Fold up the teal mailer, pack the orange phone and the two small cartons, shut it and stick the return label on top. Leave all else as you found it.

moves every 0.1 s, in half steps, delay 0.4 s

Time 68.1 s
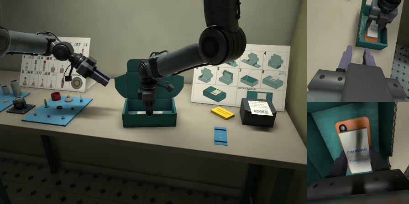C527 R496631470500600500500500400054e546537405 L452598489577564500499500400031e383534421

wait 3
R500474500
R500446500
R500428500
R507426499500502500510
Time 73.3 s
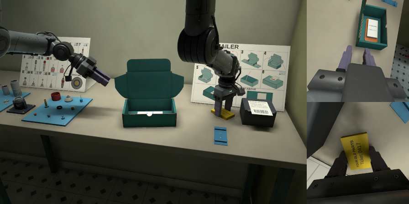C527 R577634480500600500418500443054e533539412 L452598489577564499499500400031e383534421

R500486500
R500470500
R501452498
R493440497500496500500
R457448483500476500500
R419466465500458500500
R402474454500448500500
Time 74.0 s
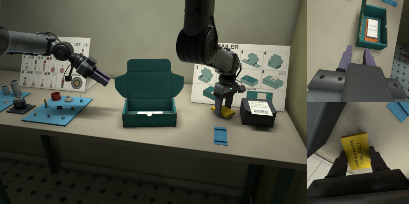C527 R577629479500600500418500443054e532539411 L452598489577564499499500400031e383534421

R402474454499446502500
R404474459499448502500
R401476462500448500500
R397482472500452500500
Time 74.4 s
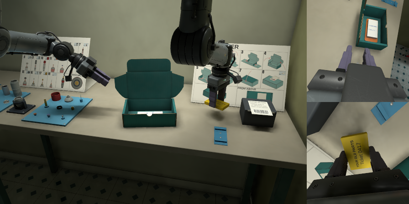C527 R566619474501600500432501427054e527537400 L452598489577564499499500400031e383534421

R395488484499460502500
R390496499499472502500
R389502509499478502500
R390504516500482500500
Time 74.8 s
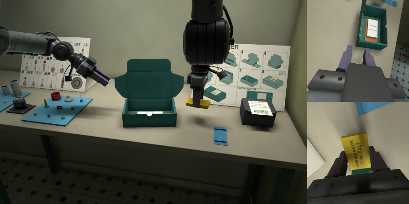C527 R544613466501600500466500406054e531530382 L452598489577564499499500400031e383534421

R389504518500482500500
R391504519499482502500
R398506517499484502500
R437504511500490500500
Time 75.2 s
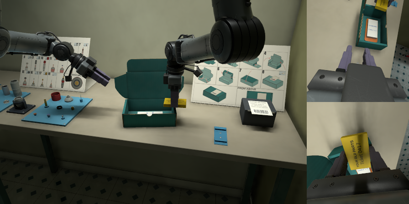C527 R519612466500600500487500401054e548530383 L452598489577564500499500400031e383534421

hold
R503500499
hold
R499504502
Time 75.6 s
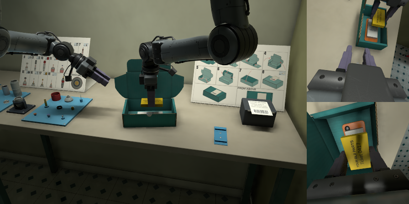C527 R497614469500600500499500400054e551535399 L452598489577564500499500400031e383534421

R501524503e489502500
R499546502
R498544499
R502532501
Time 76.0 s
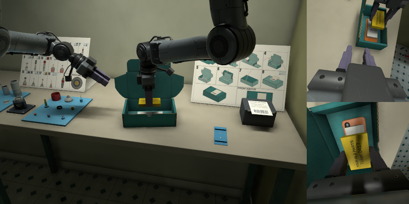C527 R496614470500600500500500400054e551536401 L452598489577564499499500400031e383534421

R502528501
R500528500
R500518500
R500508500500500500510
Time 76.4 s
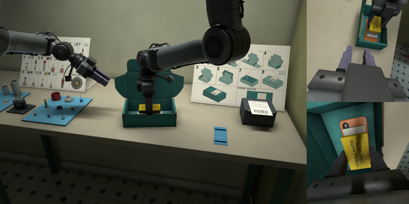C527 R496622470500600500500500400054e548537402 L452598489577564500499500400031e383534421

R500504500500500500509
hold
hold
hold
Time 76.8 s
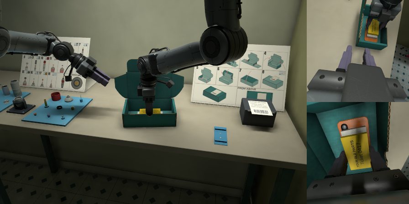C527 R496627470500600500500500400054e547537403 L452598489577564500499500400031e383534421

hold
hold
hold
R500476500
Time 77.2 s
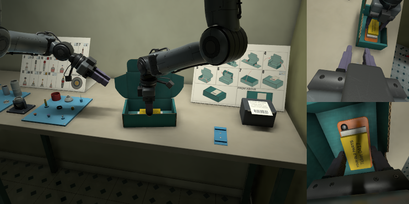C527 R496627470500600500500500400063e547537403 L452598489577564499499500400031e383534421

R500454500
R503446499
R500450500
R499468502e513498499
R500490500e516500509
Re517500516
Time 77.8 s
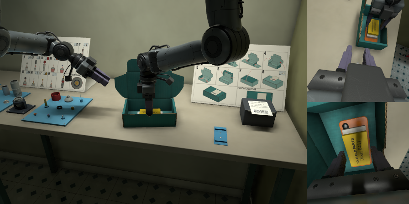C527 R496621470500600500500500400063e549536402 L452598489577564499499500400031e383534421

Re516500519
Re513500520
Re511502522
Re511502526
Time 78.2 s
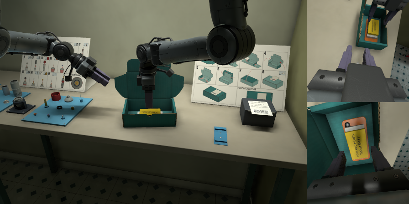C527 R496615470500600500500500400063e551536402 L452598489577564500499500400031e383535421

Re512502529
Re513500533
Re513500538
R503500499499500502487e515498538
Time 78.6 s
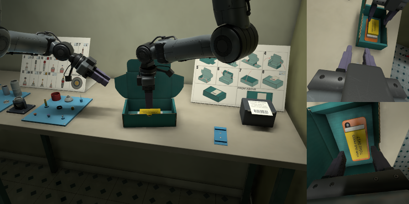C527 R496615470501600500500500400063e555536407 L452598489577564500499500400031e383534421

R538494496500500506500e536490506
R580486489499500513500e560476468 L503500499
R606482482498500514500e582462462 L538500498e500500504
R609482486500500515500e594450471 L578500499500498500500e518504509
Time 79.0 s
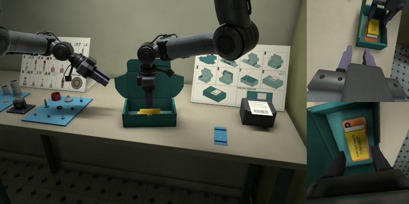C527 R496615470500600500500500400063e558536415 L452598489577564500499500400031e383534421

R610482490500500515500 L596500502
R609480486498500514500 L597500500
R605480495500500517500 L583500503500496500500
R598480513500500522500 L565498505500490500500
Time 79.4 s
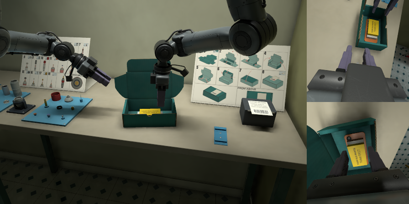C527 R511612467493600500500500400050e571531412 L455598488577564499499500400031e383534421

R566482539500500532500 L539500500500490500500
R527482567499500545500 L513500501500496500469
R497482594501500552500e490522563
R485480608500500554500e474534587
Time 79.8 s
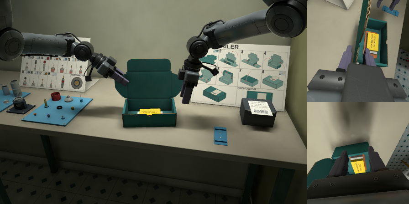C527 R535608465481598500500500400050e591517406 L475598489577564501501500400031e393537423

R478480608498500553500e473526610
R479480606499500551500e481504628
R488484577501500535500e490492600
R499492534501500513500e497492544
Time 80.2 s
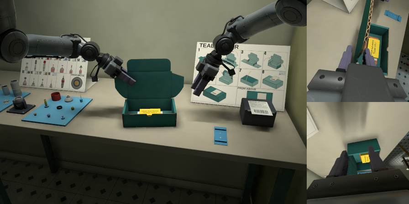C527 R543604482447585500500500400050e593516419 L480598489577564504505500400029e395538421

hold
hold
R498500499
R479500498e500500496
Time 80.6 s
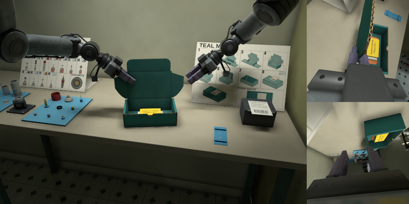C527 R540600501424565500501500400050e591516439 L480598489577564504505500400007e395538421

R462500493e501500492
R468502483e505500483 L500500500500496500500
R488500471e510498474 L499500502500494500500
R495500459 L501500503500492500500
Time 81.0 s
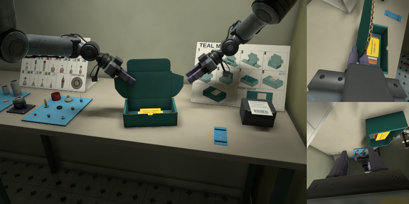C527 R540600501424565500501500400050e591516439 L480598489577564504505500400007e395538421

R490500455
R479500455499500502500
R471500460 L499500502500498500500
R459500468 L500500500500500500500
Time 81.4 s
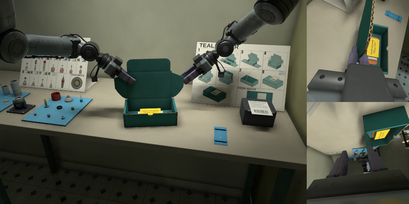C527 R534600497424565500501500400050e592516435 L480598489577564505506500400007e395538420

R451500478 L500500500500504500500
R447500487500496500500 L500500500500506500500
R447500498500494500500 L500500500500506500500
R449500510500494500500 L501500498502506501500
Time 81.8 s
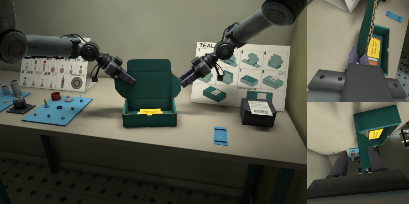C527 R530600488423564500500500400049e594516427 L480598489577564505507500400007e395538420

R456500513500494500500 L501500498502506501500
R475500509
R492500503
hold
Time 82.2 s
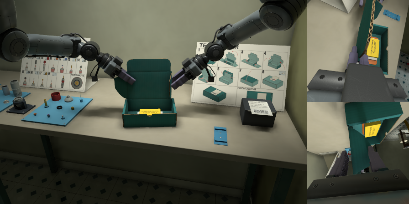C527 R519600485424565498503500400050e591519425 L480598489577564502503499400007e395538423

R500500500500500500460 L501500498500500500518
R500500500500500500460
R500500500500500500460
hold
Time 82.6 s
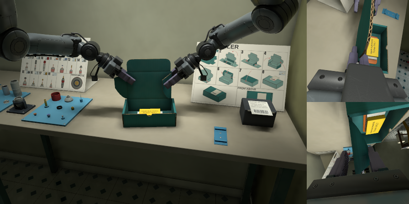C527 R513600487424565496506500400050e588521429 L480598489577564500500500400007e395537424

hold
R499500502500500500462
R500500500
hold
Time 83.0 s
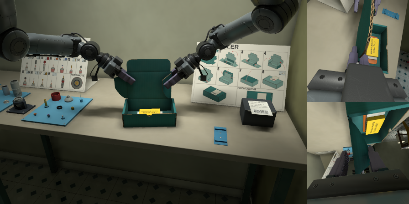C527 R513600487424565496506500400050e588521429 L480598489577564501500500400007e395537423

hold
hold
hold
hold
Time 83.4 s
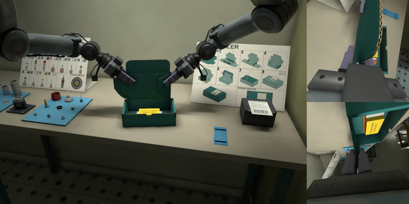C527 R513600487424565496506500400010e588521429 L480598489577564500500500400025e395537423

hold
L455500499500500500520
L411502501500500500525
L389506503e447486494
L397506508e454486501
L425508520
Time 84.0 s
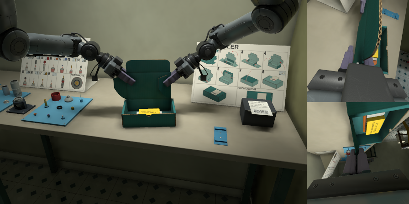C527 R513600487424565496506500400008e588521429 L479597489577564500500500400025e393537423

L455508536
L483504547
L505502547
L526502532
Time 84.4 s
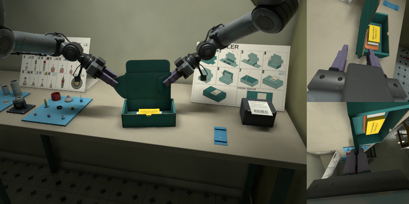C527 R513600487424565496506500400008e588521429 L459599490577564500500500400050e384535422

L535500510
L526500489
L511500472
L507502460
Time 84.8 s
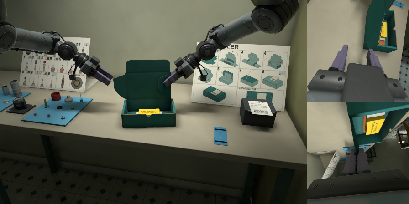C527 R513600487424565496506500400008e588521429 L454600499577564500500500400050e384533431

L511500457
L519500458
L533500461
L545500468
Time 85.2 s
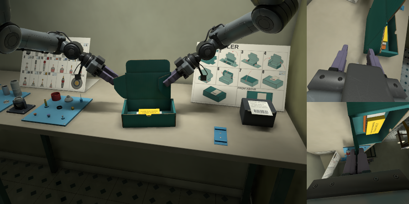C527 R513600487424565496506500400008e588521429 L459600497577564500500500400050e386534430

L555500477
L558498491500502500500
L556498499500506500500
L555498509499506497500e539506526
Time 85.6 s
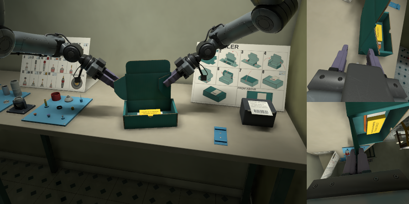C527 R513600487424565494507500400008e588521429 L462600489576565500500500400049e386535422

L548498515501506498500e536506528
L529500509500504500500
L509500504
hold
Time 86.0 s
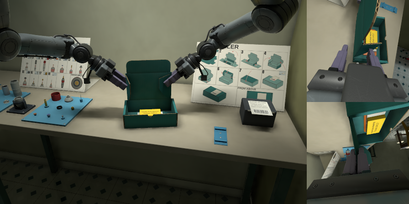C527 R513600487424565495506500400008e588521429 L473600485576565498497500400050e391537422

L502500501500498500460
L502500501500500500460
L500500500500500500460
L499500502
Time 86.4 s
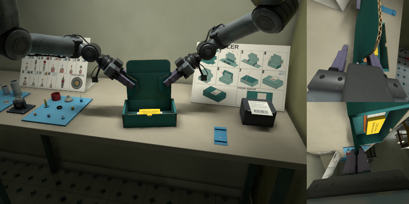C527 R513600487424565495506500400008e588521429 L480600487576564496494500400050e396537426

hold
hold
L499500502500500500465
hold
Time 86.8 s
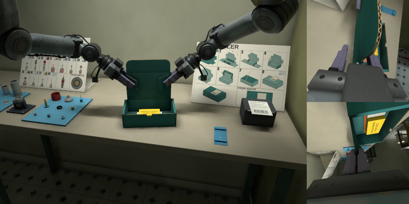C527 R513600487424565495506500400008e588521429 L480600487576564496494500400050e396537426

hold
hold
hold
hold
